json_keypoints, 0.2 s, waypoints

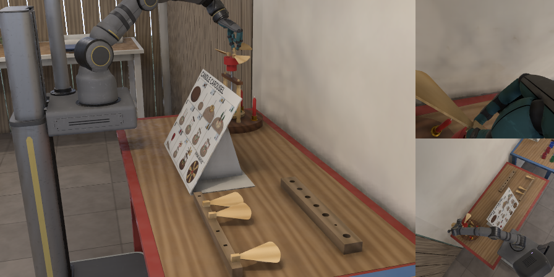R 596 167 303, 7 4 -100, 57 -82 1, 1, tips 13 29 104, 14 47 105, 5 37 52. Base. Camera 44 -1609 594, 22 91 -34, 97 -24 -2
{"arm": {"points": [587.1, 162.4, 422.1, 589.8, 175.1, 302.4, 601.6, 158.2, 302.7], "thumb": [12.9, 29.1, 104.1], "index": [13.5, 47.1, 104.6], "middle": [5.3, 37.5, 52.2]}, "base": [0.0, 0.0, 0.000]}

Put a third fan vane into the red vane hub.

{"arm": {"points": [586.6, 162.5, 417.5, 589.5, 174.9, 297.7, 601.0, 158.6, 298.0], "thumb": [14.3, 37.2, 101.8], "index": [14.5, 39.4, 101.7]}, "base": [0.0, 0.1, 0.000]}
